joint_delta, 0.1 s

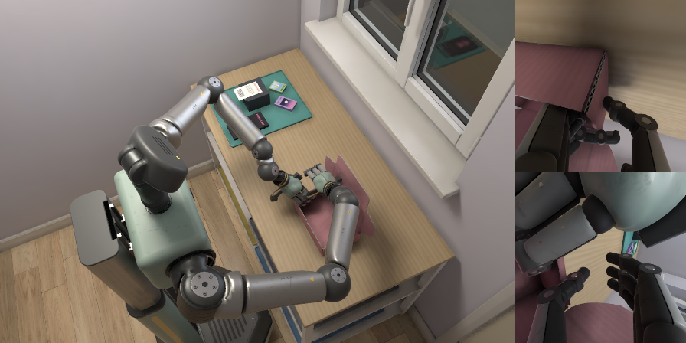R joints 71 18 -89 74 -37 17 48, 589 147 864, 0 81 -59, -12 58 81, 24, tips 0 -26 146, 23 17 146, 0 17 147, -23 17 147. L joints 80 45 -112 117 -30 -42 45, 548 110 804, 57 -25 -78, 14 97 -21, 4, tips 0 11 142, 23 -11 145, 0 -11 145, -23 -11 145. Torso joints 703. Base. Camera 140 -598 2202, 16 53 -83, 92 -39 -7

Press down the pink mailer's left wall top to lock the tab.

R487499498485511514488512t500489501i500499500m500500499r500500500 L500500501501501502500496t500484492i500508497m500508496r500508497 B500500500
